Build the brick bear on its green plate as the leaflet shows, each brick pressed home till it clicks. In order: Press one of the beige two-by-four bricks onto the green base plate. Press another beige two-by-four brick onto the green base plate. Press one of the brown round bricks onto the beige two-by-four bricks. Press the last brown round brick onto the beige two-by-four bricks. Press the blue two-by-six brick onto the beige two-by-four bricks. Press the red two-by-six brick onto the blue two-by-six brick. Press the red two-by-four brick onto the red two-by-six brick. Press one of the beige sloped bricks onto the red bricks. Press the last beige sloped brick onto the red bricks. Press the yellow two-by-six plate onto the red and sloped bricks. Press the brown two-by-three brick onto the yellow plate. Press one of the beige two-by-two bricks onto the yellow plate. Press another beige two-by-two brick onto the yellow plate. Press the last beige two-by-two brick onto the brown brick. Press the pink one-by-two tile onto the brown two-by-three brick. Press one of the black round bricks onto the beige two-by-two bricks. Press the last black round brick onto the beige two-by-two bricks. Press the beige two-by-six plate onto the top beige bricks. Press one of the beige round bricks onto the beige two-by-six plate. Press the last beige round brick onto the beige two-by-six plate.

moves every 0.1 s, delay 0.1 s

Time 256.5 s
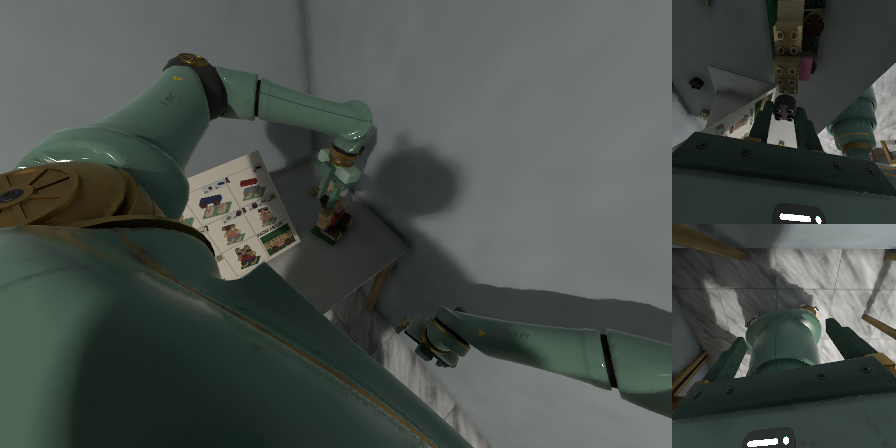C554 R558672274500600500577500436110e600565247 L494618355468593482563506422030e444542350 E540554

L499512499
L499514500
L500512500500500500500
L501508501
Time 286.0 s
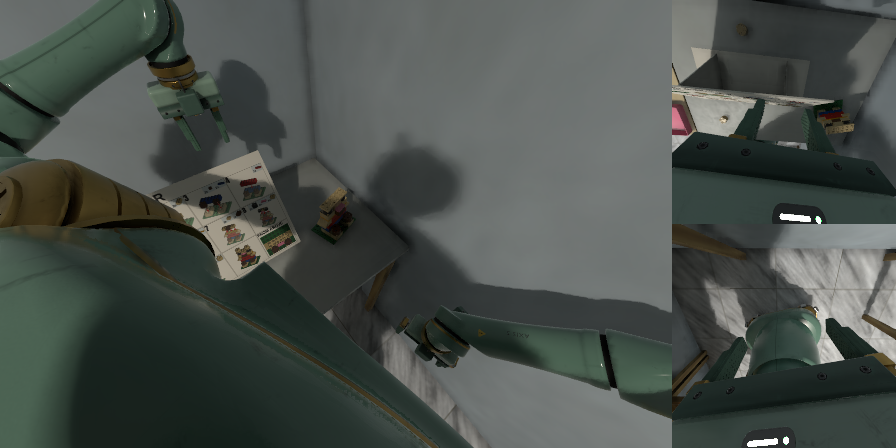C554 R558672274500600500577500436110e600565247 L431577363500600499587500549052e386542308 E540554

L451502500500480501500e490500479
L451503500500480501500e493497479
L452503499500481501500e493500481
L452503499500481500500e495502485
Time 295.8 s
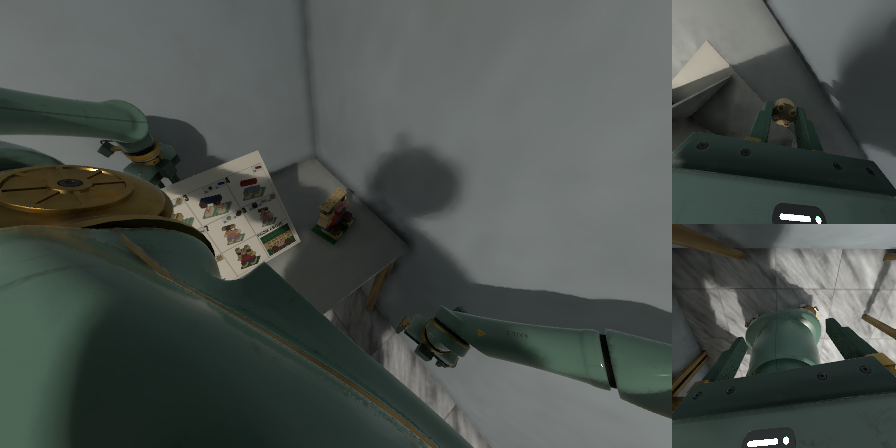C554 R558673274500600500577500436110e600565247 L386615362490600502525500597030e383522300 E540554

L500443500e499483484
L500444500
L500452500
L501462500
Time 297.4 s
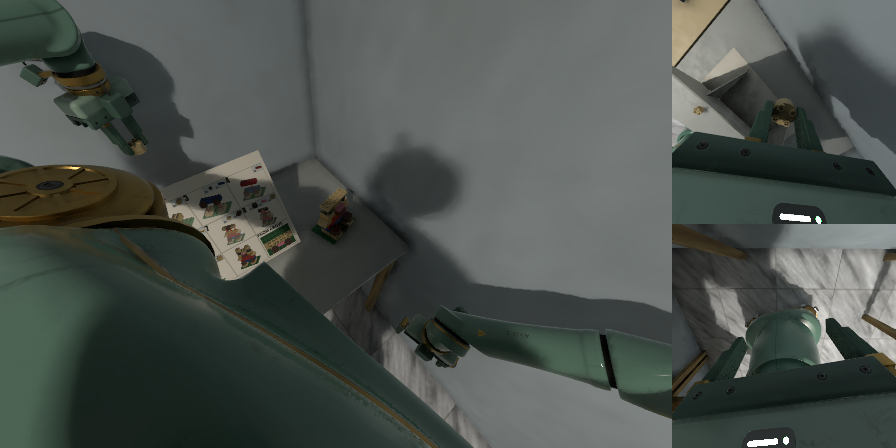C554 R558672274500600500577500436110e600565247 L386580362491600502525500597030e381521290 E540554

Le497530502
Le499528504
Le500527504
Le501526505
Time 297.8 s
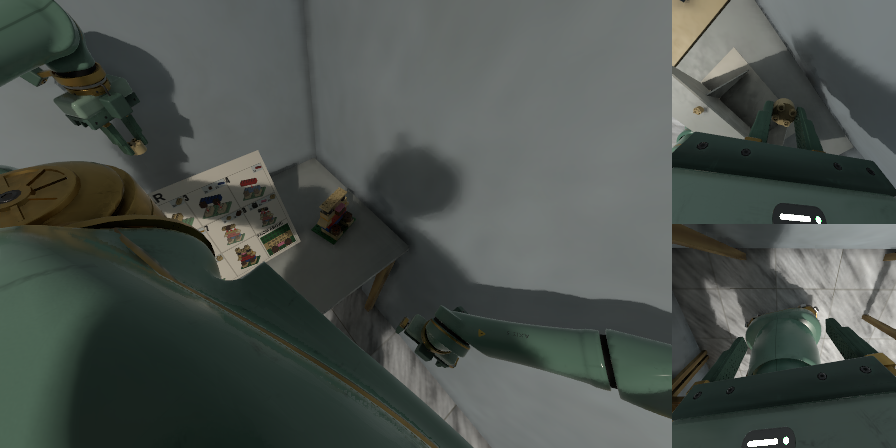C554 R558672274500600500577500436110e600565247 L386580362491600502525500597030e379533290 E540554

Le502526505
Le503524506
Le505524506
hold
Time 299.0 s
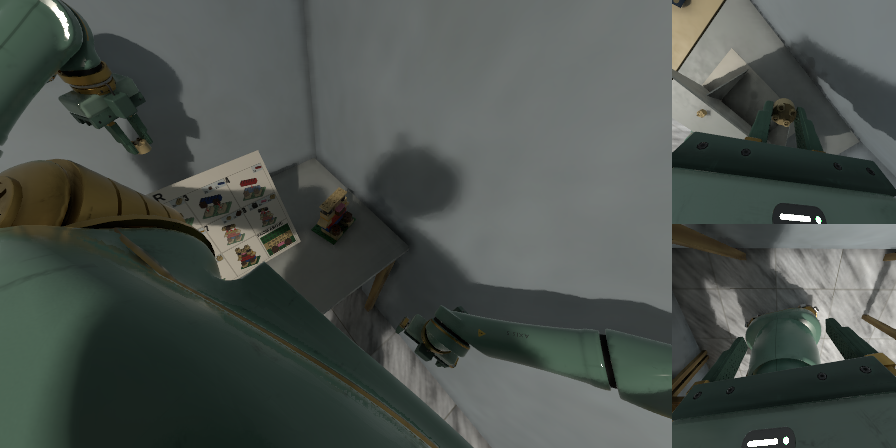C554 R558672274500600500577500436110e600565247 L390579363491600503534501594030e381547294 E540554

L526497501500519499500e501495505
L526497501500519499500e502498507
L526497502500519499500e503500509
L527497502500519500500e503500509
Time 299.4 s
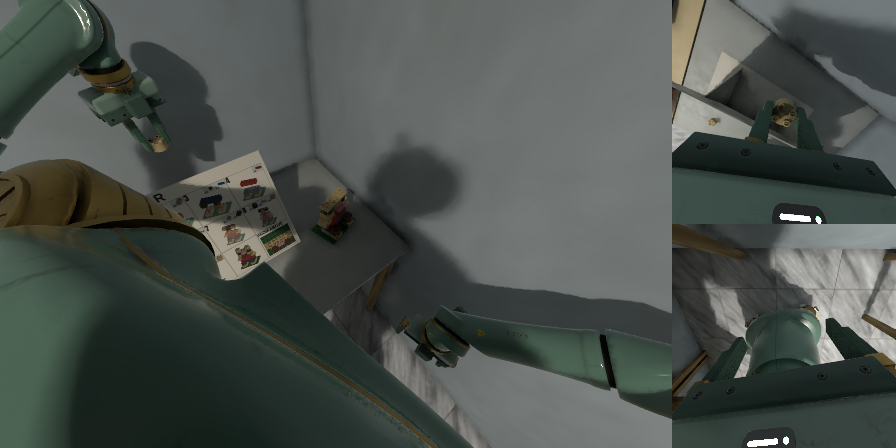C554 R558673274500600500577500436110e600565247 L399578363492600505555500584030e381545295 E540554

L527498501500519500500e504503510
L527498501500519500500
L526498502500519500500
L526498502500519499500
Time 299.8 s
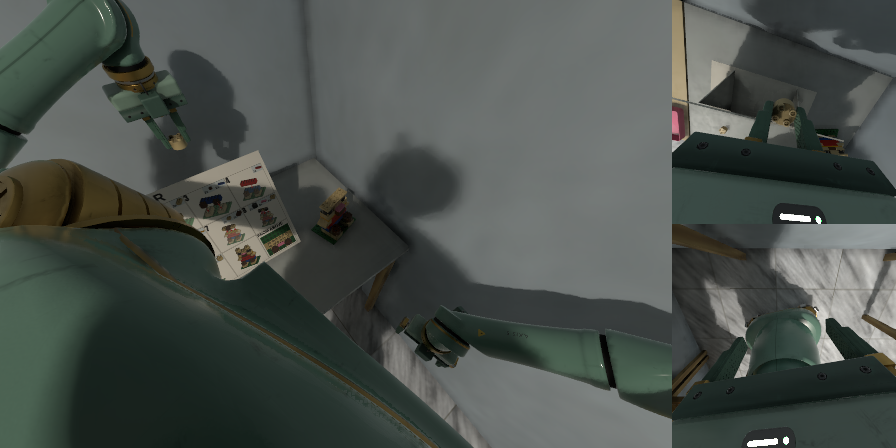C554 R558673274500600500577500436110e600565247 L412577364493600507578501563030e382545300 E540554

L527498502500519499500
L527498501500519500500
L527499501500519500500e507502514
L526499501500519500500
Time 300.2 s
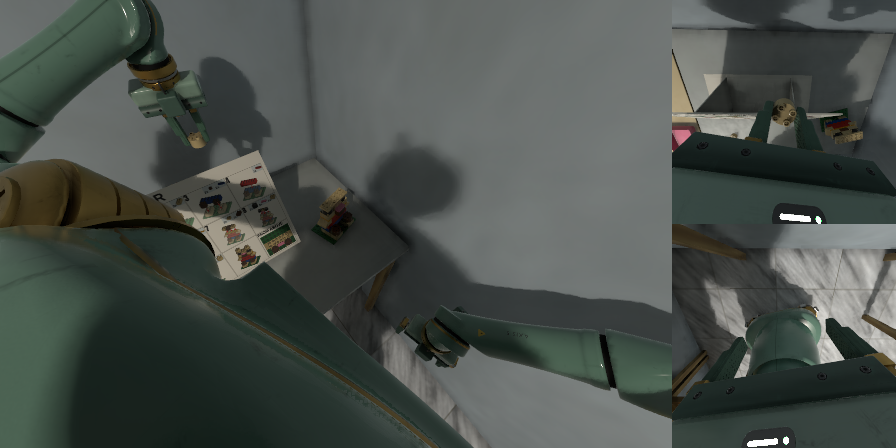C554 R558673274500600500577500436110e600565247 L423577365496600508592501539030e384544305 E540554

L526499502500519499500
L527500501500519499500
L527501501500519500500
L527501501500519500500
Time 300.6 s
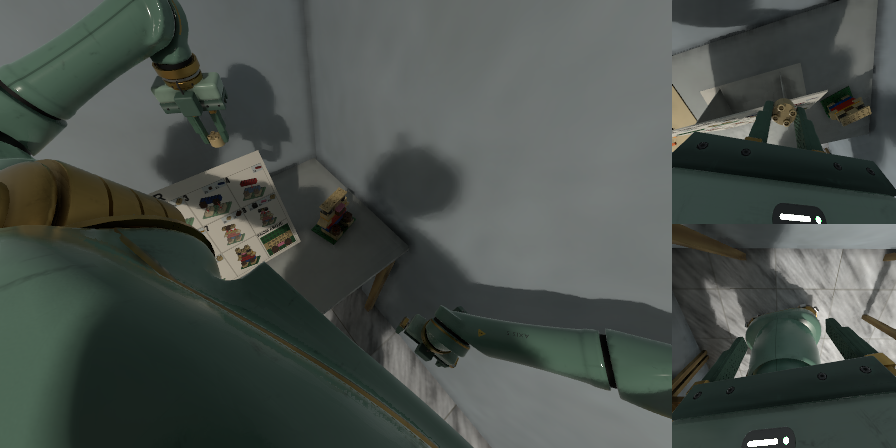C554 R558672274500600500577500436110e600565247 L434577366499600509599500512030e387544310 E540554

L526503501500519500500
L526504501500519499500
L526506501500519499500
L525506501500519500500
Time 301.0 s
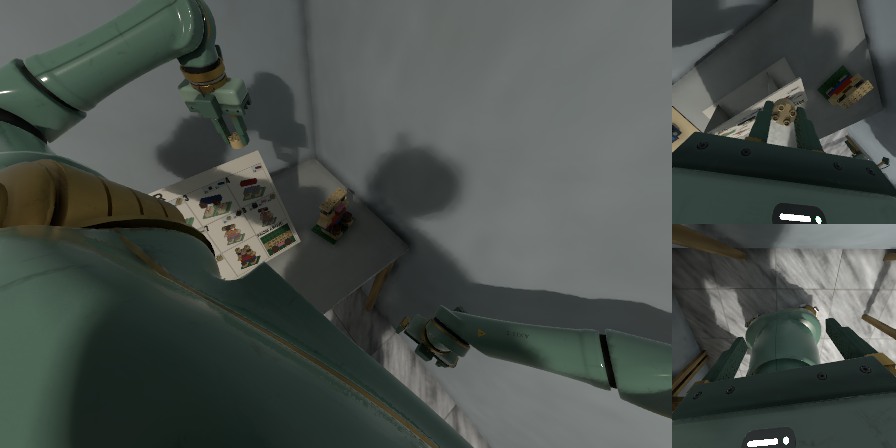C554 R558673274500600500577500436110e600565247 L446579367501600509599500484030e391541316 E540554

L525508501500519500500
L525509501501519499500
L524510501500519499500
L522510500500518500500
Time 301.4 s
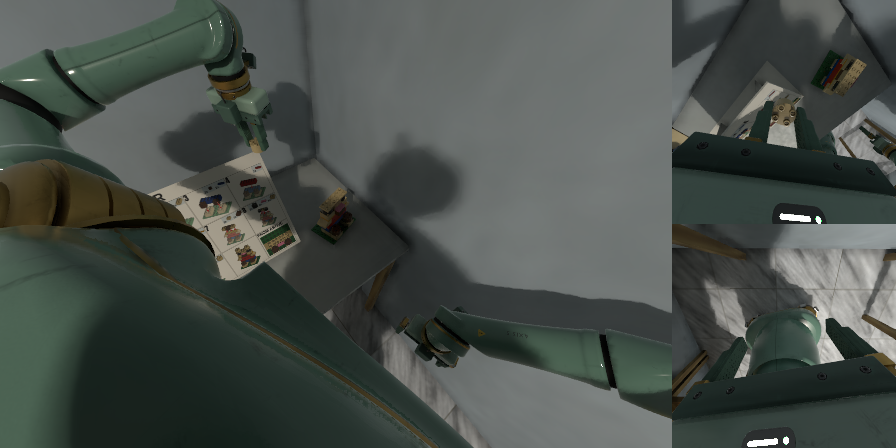C554 R558673274500600500577500436110e600565247 L456582367504600508590500457030e395539322 E540554

L514506500500511500500
hold
hold
hold
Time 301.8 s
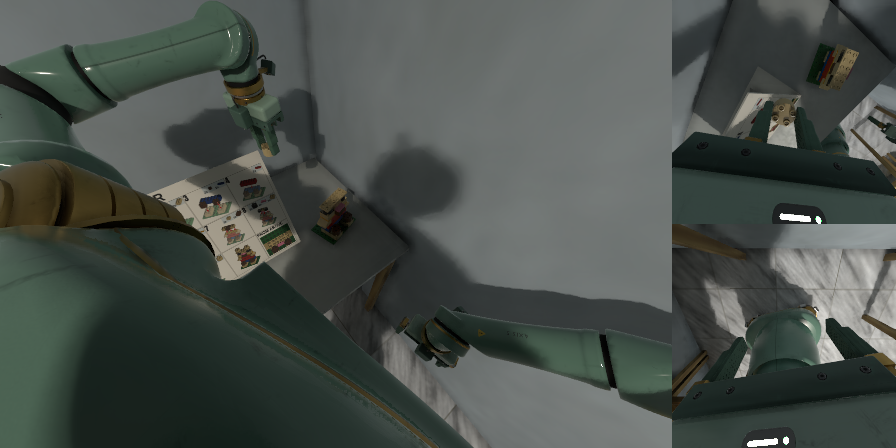C554 R557673274500600500577500436110e600565247 L461585368504600507584500446030e397537325 E540554

L510505500500508500500
L519511501500516500500
L522514501500519500500
L522515501501519499500
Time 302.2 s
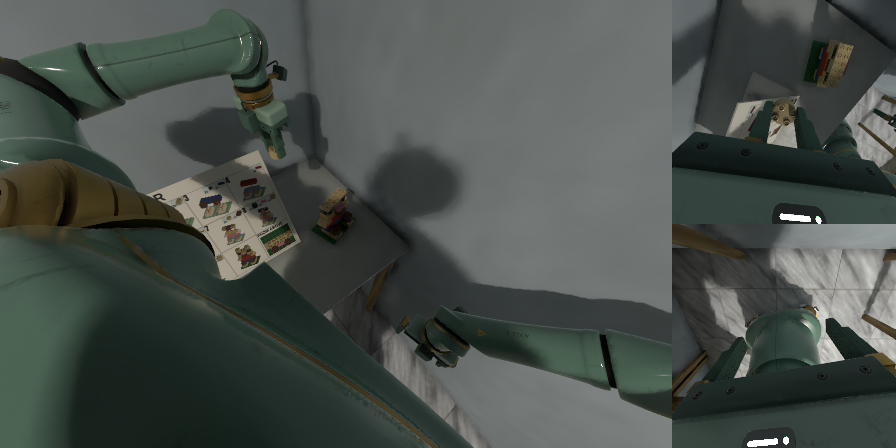C554 R558673274500600500577500436110e600565247 L466588368505600506575500434030e400536328 E540554

L522515500501519499500
L521515500500519499500e514493513
L521515500500519500500e516493513
L521515500500519500500e516494513
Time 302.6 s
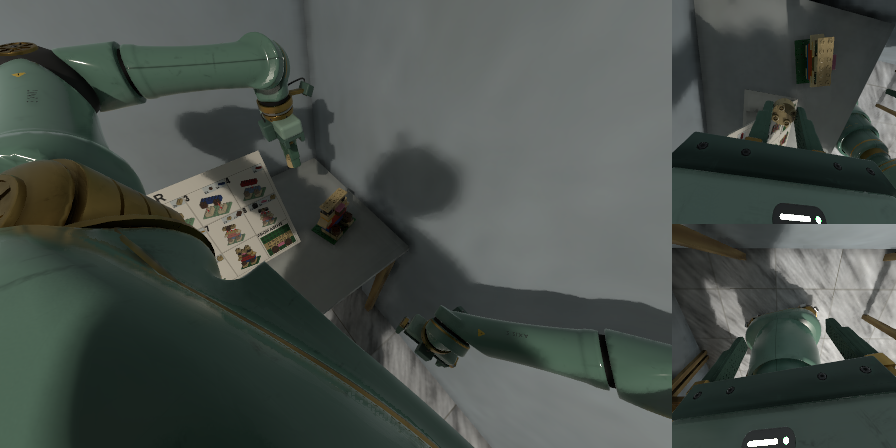C554 R558673274500600500577500436110e600566247 L475595368507600504555500416030e405535333 E540554

L521516500500519500500e517496513
L521515501500519499500
L521515501501519499500
L521515500501519499500
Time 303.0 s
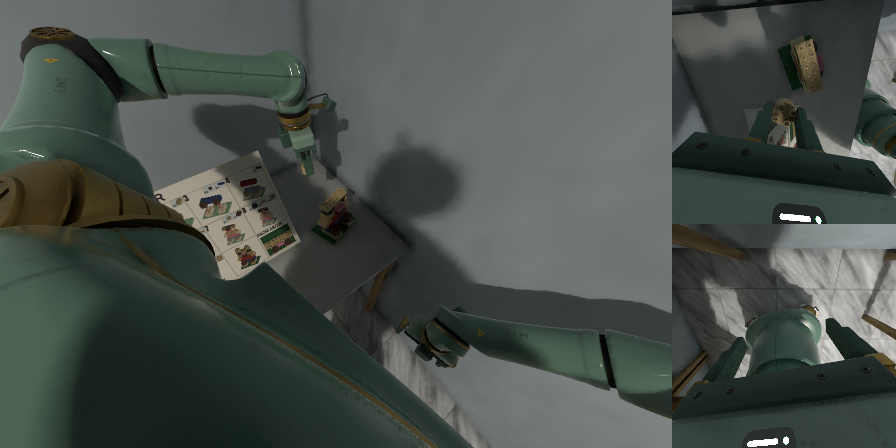C554 R558673274500600500577500436110e600565247 L483601369508600502529499404030e413532338 E540554

L521515500500519500500
L521515500500519500500
L521515500500519500500
L520515500500519499500
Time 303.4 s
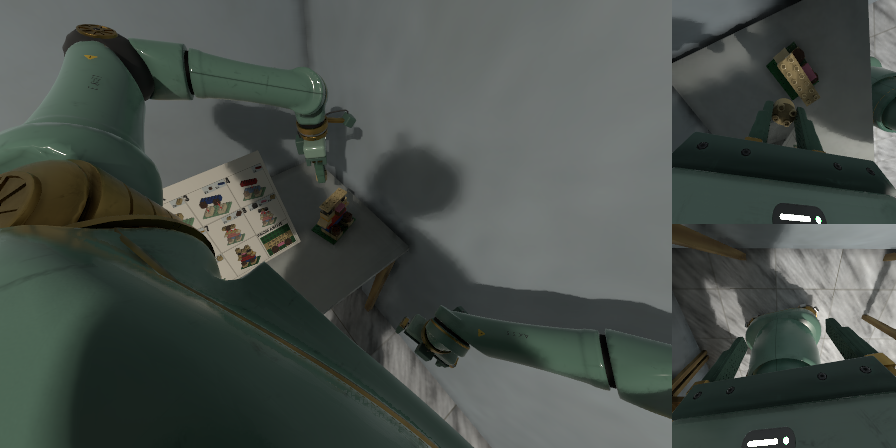C554 R558673274500600500577500436110e600565247 L492608369509600500502499400030e422533343 E540554

L520515500500519499500
L520515500501519499500
L517512501501516500500e519501506
L513509501501512500500
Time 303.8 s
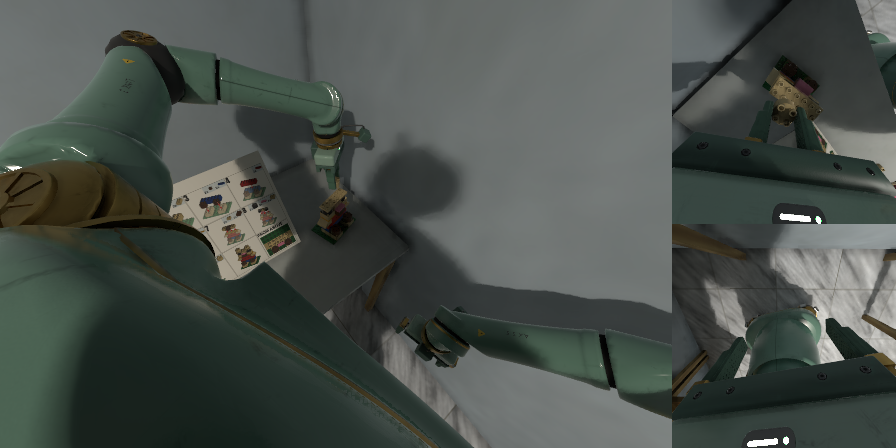C554 R558673274500600500577500436110e600565247 L500614369509600497477499403030e431535347 E540554

L509506500500508500500
L505504499500505500500
L503501500500503499500
L502500500
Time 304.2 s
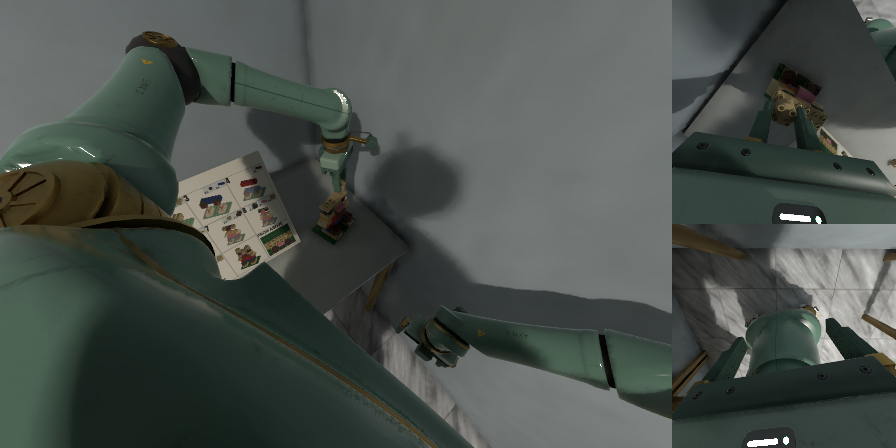C554 R558673274500600500577500436110e600565247 L504617369508600496464500407030e436536349 E540554

hold
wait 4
L499504500
L498508500500499500500
L498508499
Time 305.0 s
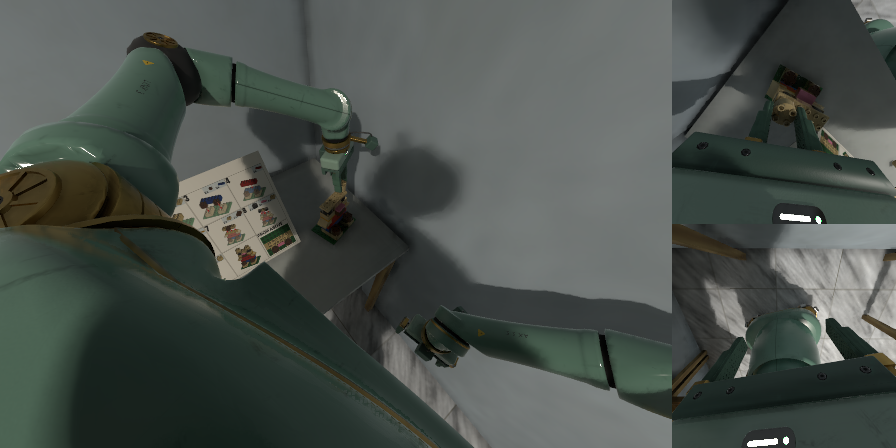C554 R558673274500600500577500436110e600565247 L505618370509600496463500407030e437536349 E540554

L499505499
L500503500
L500503500
hold
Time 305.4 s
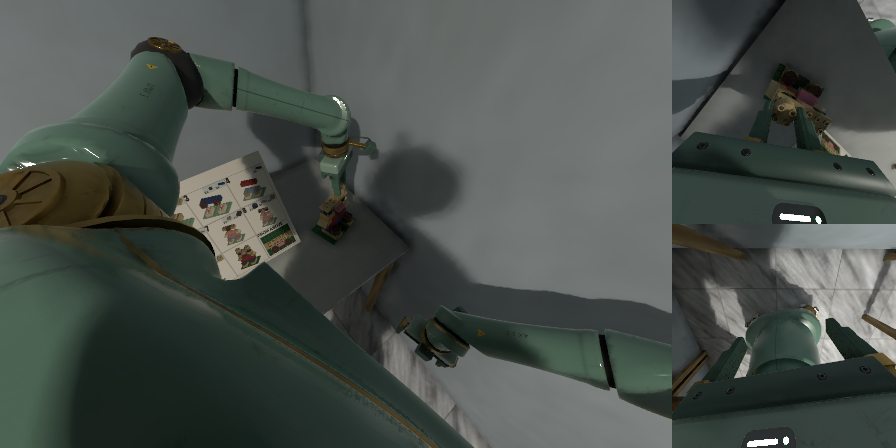C554 R558673274500600500577500436110e600565247 L504621370509600496464500407030e437537349 E540554

L500502499
L500504499
L500507499
L500508499
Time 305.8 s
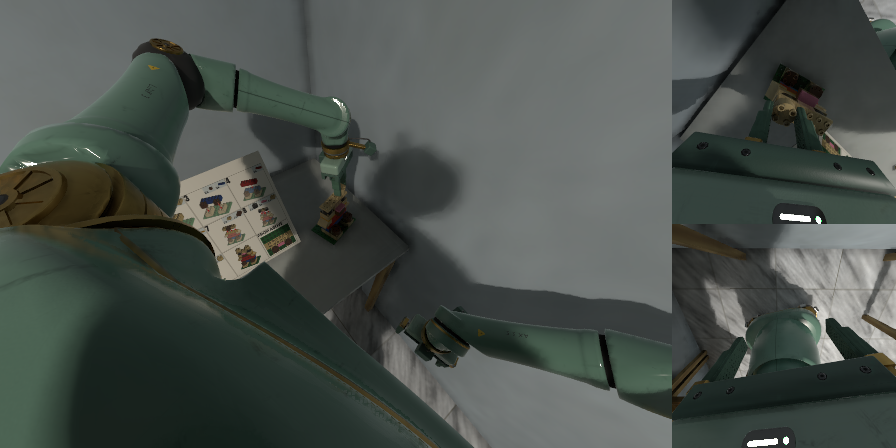C554 R558673274500600500577500436110e600565247 L504621370509600497464500407030e437538349 E540554

hold
L500503499
L499501499
hold
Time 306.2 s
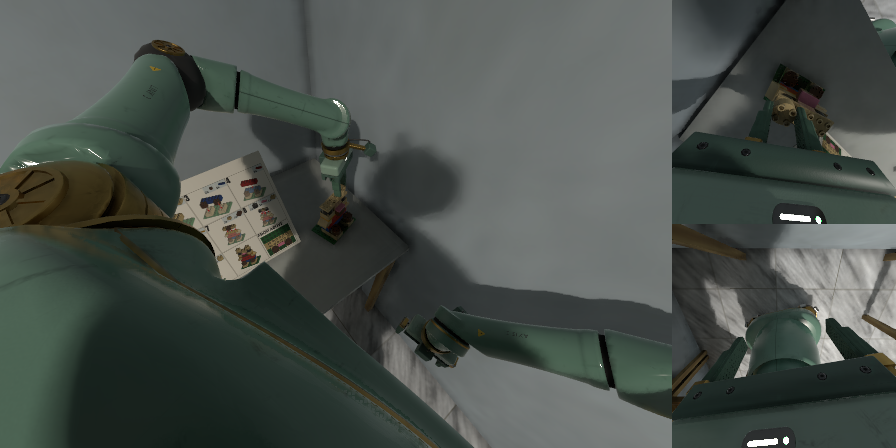C554 R558673274500600500577500436110e600565247 L504622370509600497464500407030e437538349 E540554

L500500499
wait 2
L500500500500500500515
L500500500500500500513
hold
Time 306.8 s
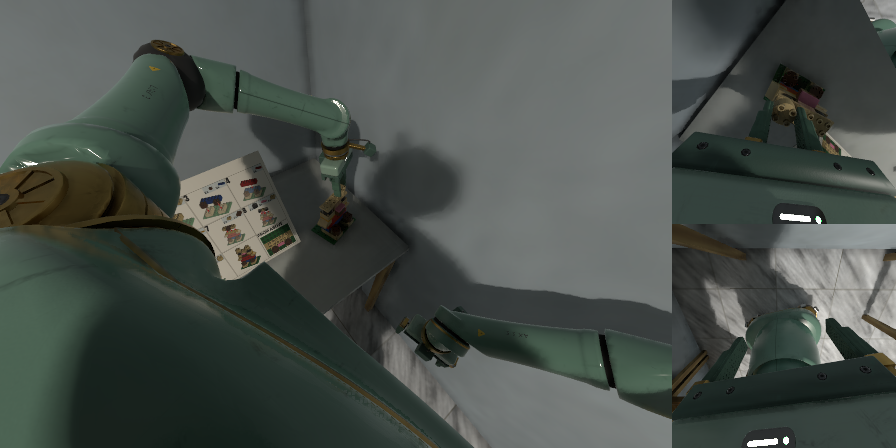C554 R558673274500600500577500436110e600565247 L504622370509600497464500407032e437538349 E540554

hold
hold
hold
L499487499
L499476499500500501500
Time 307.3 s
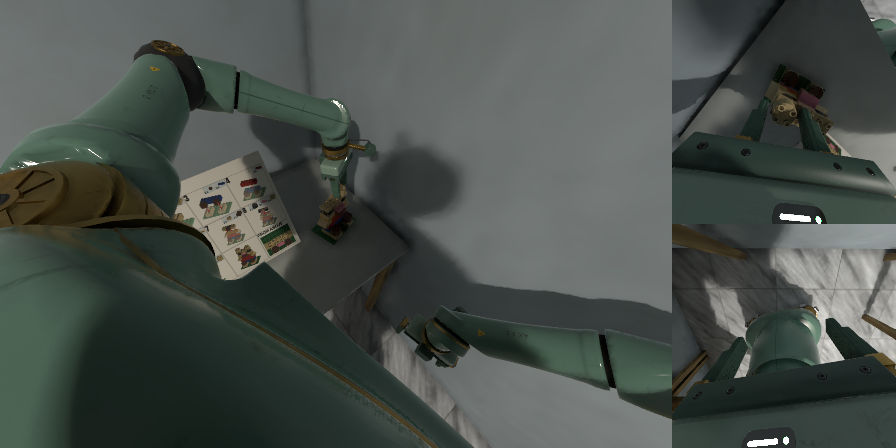C554 R558673274500600500577500436110e600565247 L504622370509600496464500407043e437538349 E540554

L499472500501500504500
L499477500502500506500
L499483500502500506500
L499489500502500505500
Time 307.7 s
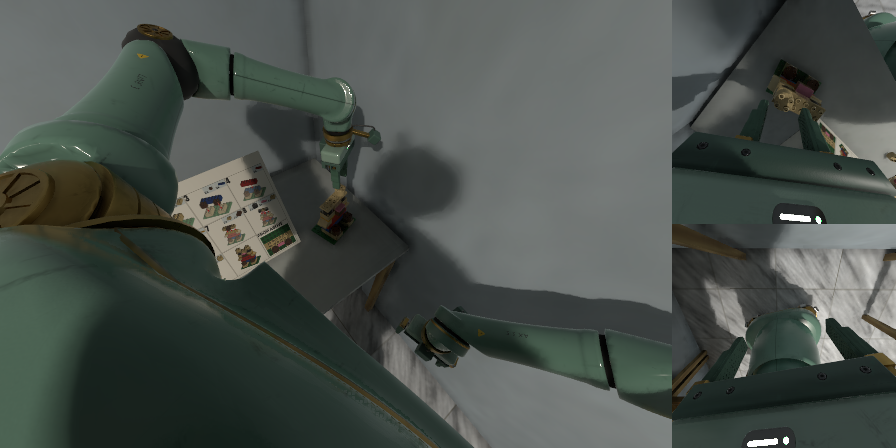C554 R558673274500600500577500436110e600565247 L504612370504600498464500407043e437534349 E540554

L499494500
hold
L500499500500500501500
hold
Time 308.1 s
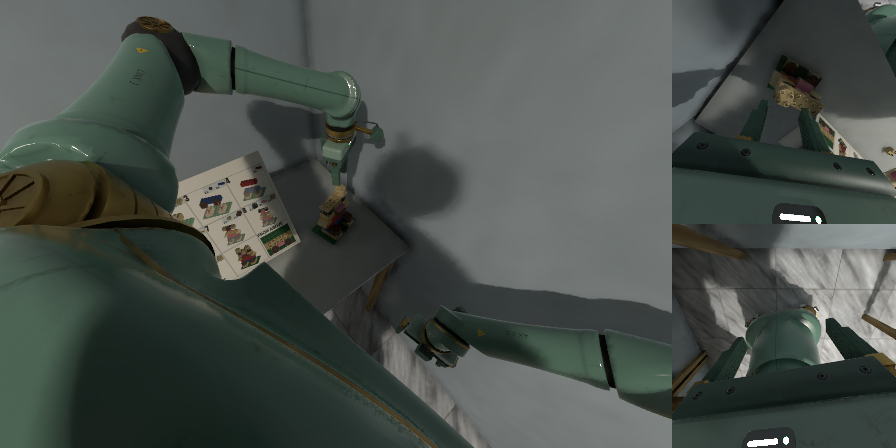C554 R558673274500600500577500436110e600565247 L504609370500600500464500407043e438532349 E540554

hold
L499500499
B499500501
B495497510
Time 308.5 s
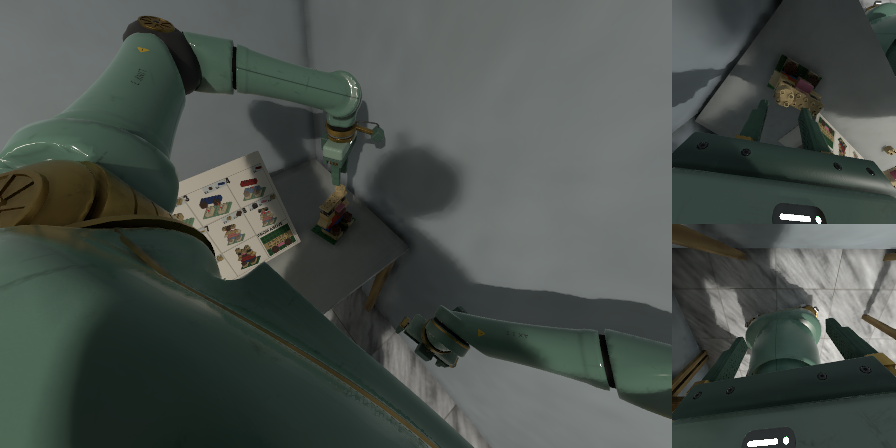C554 R558673274500600500577500436110e600565247 L504609370499600500464500407043e439532349 E540554

B487491527
B478484545
B471480557
B468478563
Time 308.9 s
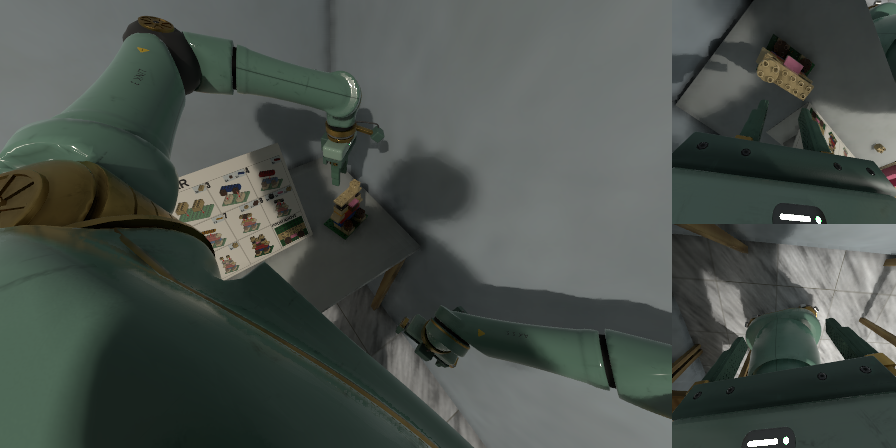C554 R557673274499600500577500436110e600565246 L504609370499600500464499407043e441532352 E540554

B470478561
B474481553
B480486539
B490493520
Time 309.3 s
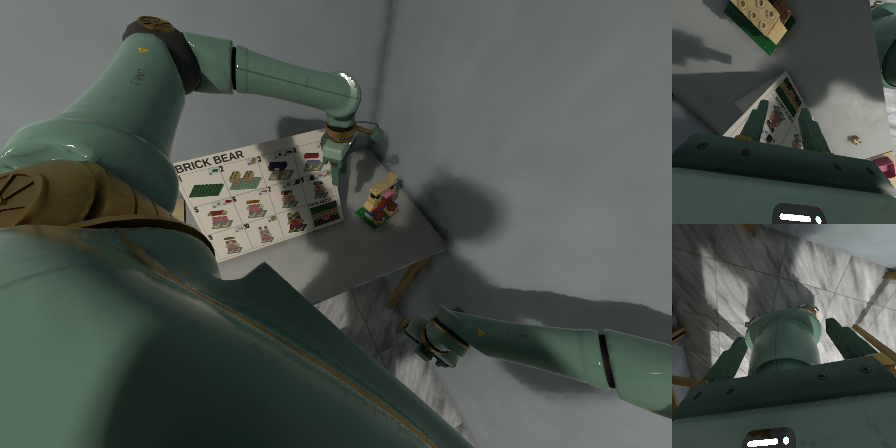C554 R558673274500600500577500436110e600565247 L504609370499600500464500407043e439532349 E540554

hold
hold
hold
hold
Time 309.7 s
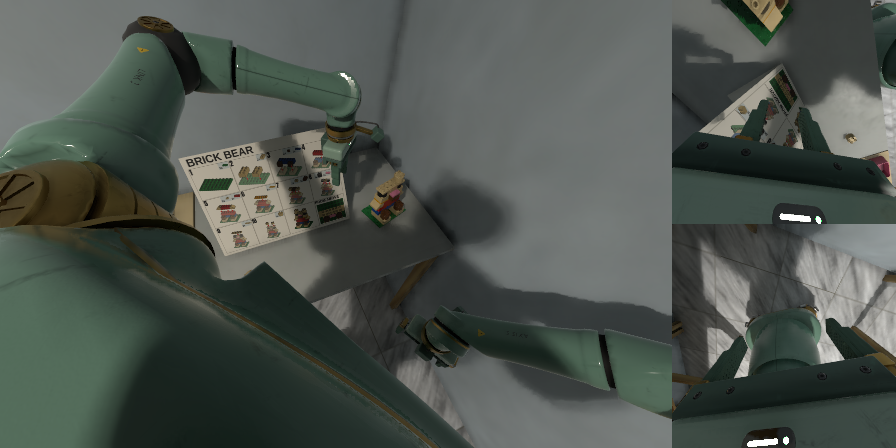C554 R557673274500600500577500436110e599565246 L504610370499600500464499407043e438532348 E540554

hold
hold
L491504493500499500508
L481509483
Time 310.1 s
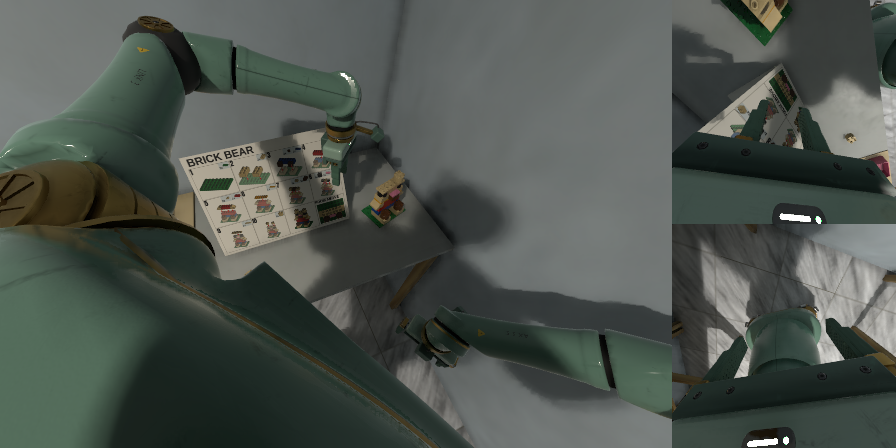C554 R558673274500600500577500436110e599565247 L503609370499600500464500407043e438532349 E540554

L470513475500498500500
L465516470500498500500
L464517469500498500500
L463518468500498500500
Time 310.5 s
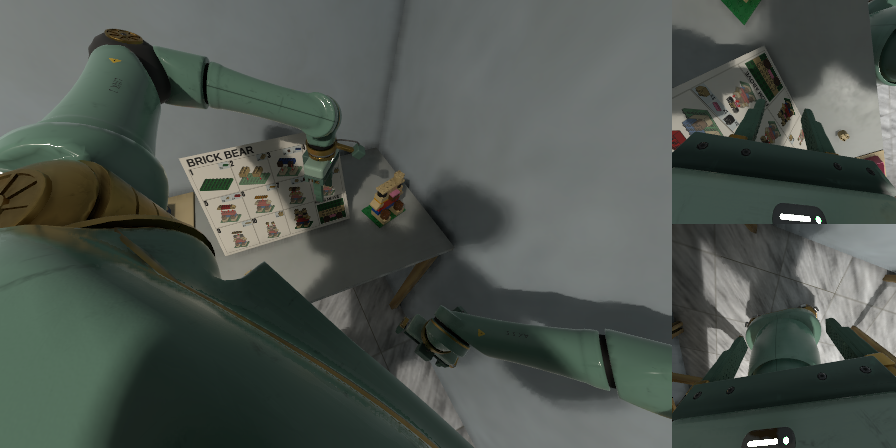C554 R558673274500600500577500436110e600565247 L491615359499600500467500406051e427534346 E540554

L463519468499497500500
L463519468499497500500
L463520469500497500500
L464521469
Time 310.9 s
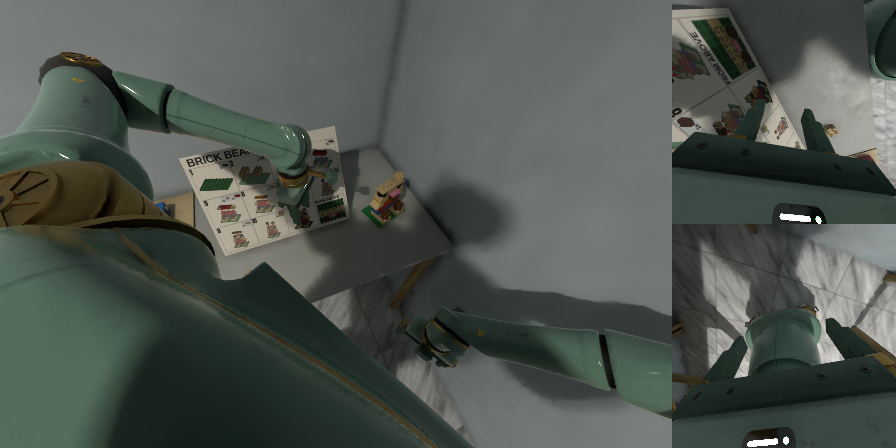C554 R558673274500600500577500436110e600565247 L476623346500600500470500405051e412538338 E540554

L464522469499498500500
L464522469499497500500
L464523470
L465523470500498500500
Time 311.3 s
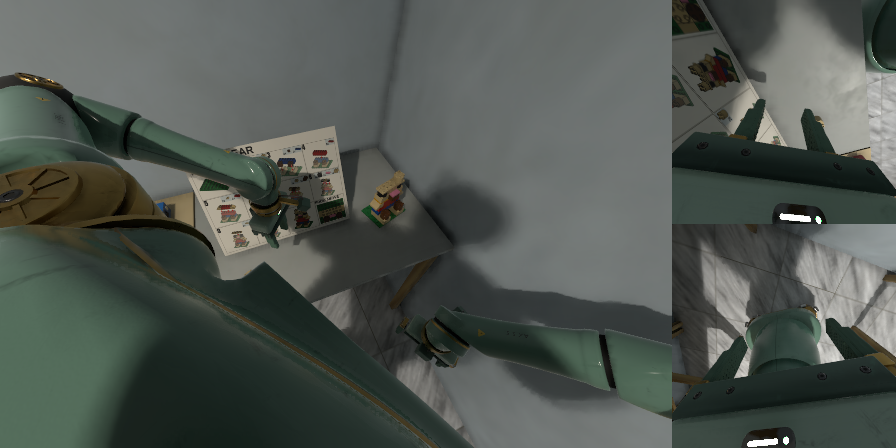C554 R558673274500600500577500436110e600565247 L461633333500600500474500403051e400541328 E540554

L465524470500497500500
L466523471e489494488
L471519475500498500500e493494493
L476515480e496496496
